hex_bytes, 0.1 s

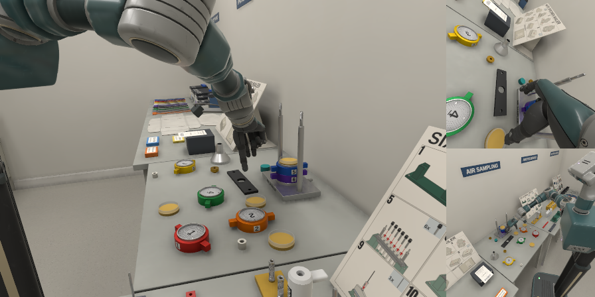R 54 284 762, 13 99 -3, 23 0 97, 96, tips 15 -10 123, 24 102 126, 7 104 125, -10 41 66, -22 40 60. Base. Camera 388, -2 31 95, 100 5 0

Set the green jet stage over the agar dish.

8C77B482B7DC7E66C7000800800800800800800800800800800800800800800800800800800
